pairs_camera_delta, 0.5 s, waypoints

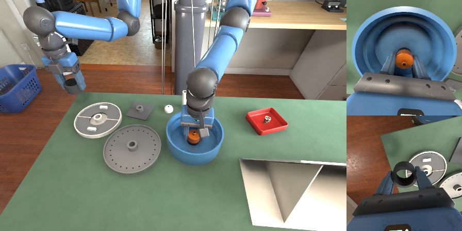R -376 -114 655, 0 68 74, 100 4 -3, 58. L 71 70 600, -1 68 73, -99 -10 8, 43. Base. Camera 524, 1 -68 -73

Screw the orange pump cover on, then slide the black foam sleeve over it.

R: position x=+0 y=+0 z=+0 rotation rx=-0.1 ry=+0.0 rz=+0.0 grip=-8 | L: position x=+0 y=-1 z=+0 rotation rx=+0.0 ry=+4.6 rz=+5.0 grip=+10 | base forward=+0 left=+0 turn_left=+0.0
